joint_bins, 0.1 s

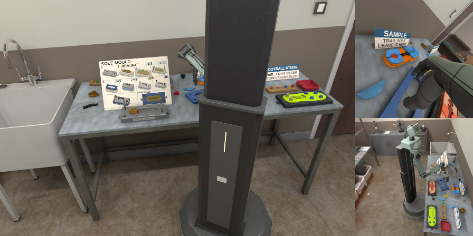R joints -60 9 101 -40 -109 81, 411 315 94, 0 -2 -100, 82 -57 1, 70, tips 19 11 149, 30 101 150, 8 101 150, -13 48 80. Torso joints 744. Base. Camera -999 -175 825, 74 36 -57, 41 -91 -4

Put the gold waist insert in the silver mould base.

128 128 128 128 128 128 155 128 128 128 128 128 128 128 128 128 128 128 128 128 142 128 128
